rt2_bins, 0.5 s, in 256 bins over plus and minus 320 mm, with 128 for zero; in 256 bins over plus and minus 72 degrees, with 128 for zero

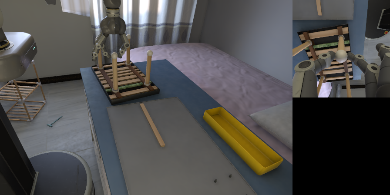R 487 161 1031, 0 0 -100, -100 -2 0, 27, tips 0 -27 175, 30 96 176, 0 24 178, -30 95 176. Base. Camera 406 -676 1366, 25 78 -57, 96 -25 7

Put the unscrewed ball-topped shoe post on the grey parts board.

0 130 112 145 128 128 110 234 128 128 128 128 128 128 128 128 128 128 128 128 128 128 128
